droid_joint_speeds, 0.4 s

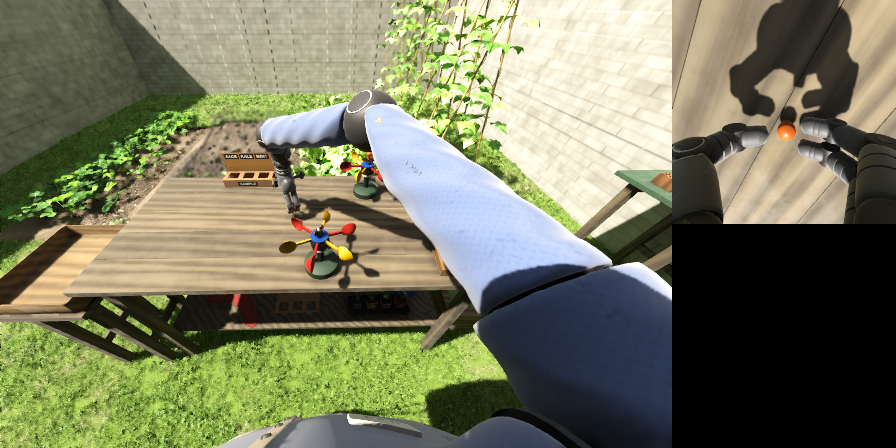R joints 97 -10 -125 48 -65 28 -51, 945 166 847, 0 0 -100, -92 -40 0, 36, tips 0 -30 159, 15 29 160, -15 28 160. Torso joints 689. Base. Camera 141 -5 1508, 71 -3 -70, -5 -100 0

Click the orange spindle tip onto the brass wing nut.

[-0.03, 0.00, 0.02, -0.01, 0.00, -0.03, -0.01, 0.76, 0.000, 0.000, 0.000, 0.000, 0.000, 0.000, 0.000, 0.000, 0.000, -0.006, 0.000, 0.000, 0.000]
